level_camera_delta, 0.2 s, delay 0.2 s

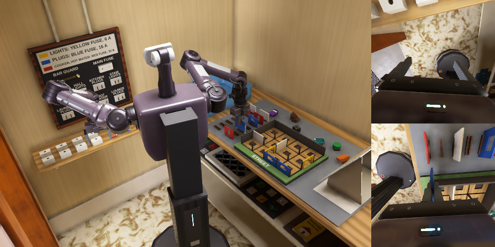R 236 1036 1508, 1 100 -1, 83 0 55, 5. L -577 1038 1434, 0 100 0, 96 0 30, 110. Base. Camera 1189, -4 56 83, 100 8 0

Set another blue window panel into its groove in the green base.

R526499438494500497495 L500500500 B500500500
